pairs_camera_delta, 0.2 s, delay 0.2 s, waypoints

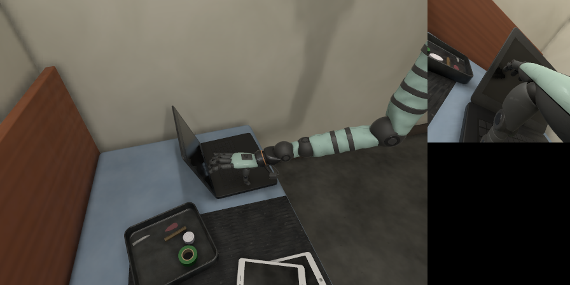R 56 140 988, -48 67 57, -88 -36 -31, 96, tips 16 -38 106, 29 131 106, 5 134 105, -19 133 102, -45 125 82. Base. Camera 828, -9 -76 -65

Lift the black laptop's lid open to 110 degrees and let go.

position x=+45 y=-41 z=-35 rotation rx=+0.0 ry=+1.7 rz=-1.9 thumb thumb_x=-1 thumb_y=+0 thumb_z=+0 index index_x=+0 index_y=+0 index_z=+0 middle middle_x=+0 middle_y=+0 middle_z=-1 ring ring_x=+0 ring_y=+0 ring_z=+0 little little_x=+0 little_y=+0 little_z=+0 | base forward=+0 left=+0 turn_left=+0.0
